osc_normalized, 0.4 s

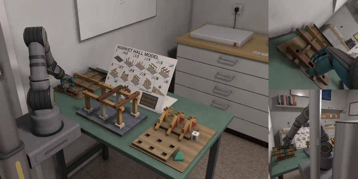R 390 254 33, 0 0 -100, 100 0 0, 29, tips 13 19 104, 17 60 105, 4 60 106. Base. Camera -498 -949 803, 69 54 -48, 61 -79 0

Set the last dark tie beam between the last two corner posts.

[0.000, -0.002, -0.015, 0.000, 0.000, 0.000, 0.30, 0.000, 0.000, 0.000, 0.000, 0.000, 0.000, 0.000, 0.000, 0.000, 0.000, 0.000, 0.000]
